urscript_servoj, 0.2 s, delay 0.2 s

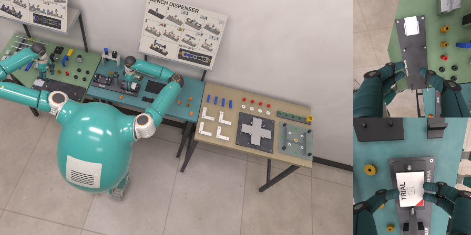R joints 114 48 -78 105 -86 86 81, 464 -44 838, -2 0 -100, -100 0 2, 42, tips 0 -32 129, 12 27 130, -12 27 131. L joints 111 128 -72 133 -67 89 21, 314 406 948, 1 0 -100, 98 -18 1, 30, tips 0 24 146, 12 -23 146, -12 -23 146. Torso joints 371. Base. Camera -600 -367 2462, 49 -1 -87, 21 -97 13
servoj([1.9888, 0.8464, -1.3559, 1.8364, -1.4971, 1.4995, 1.4213]) # right
rq_move(170) # right
set_thumb([0.000, -0.032, 0.129]) # right
set_index([0.012, 0.027, 0.130]) # right
set_middle([-0.012, 0.027, 0.131]) # right
servoj([1.9319, 2.2405, -1.2589, 2.3194, -1.1676, 1.5589, 0.3647]) # left
rq_move(194) # left
set_thumb([0.000, 0.024, 0.146]) # left
set_index([0.012, -0.023, 0.146]) # left
set_middle([-0.012, -0.023, 0.146]) # left
set_torso([0.371])
set_base([0.000, 0.000, 0.0000])

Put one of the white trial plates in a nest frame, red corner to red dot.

servoj([1.9812, 0.8399, -1.3593, 1.8271, -1.4965, 1.4982, 1.4096]) # right
rq_move(200) # right
set_thumb([0.000, -0.028, 0.128]) # right
set_index([0.012, 0.024, 0.129]) # right
set_middle([-0.012, 0.023, 0.130]) # right
rq_move(195) # left
set_base([0.000, 0.000, -0.0001])
